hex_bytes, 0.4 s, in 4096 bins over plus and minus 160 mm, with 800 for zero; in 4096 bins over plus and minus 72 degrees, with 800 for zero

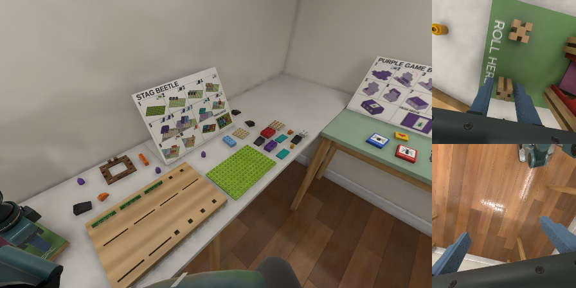R 439 304 44, 0 100 1, -96 -1 27, 110. L -476 537 206, 0 100 1, -92 0 40, 33. Base. Camera 585, 0 66 75, 100 0 0

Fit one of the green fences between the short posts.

8008008008008008000007DA7E76538007FF823DA7800800800
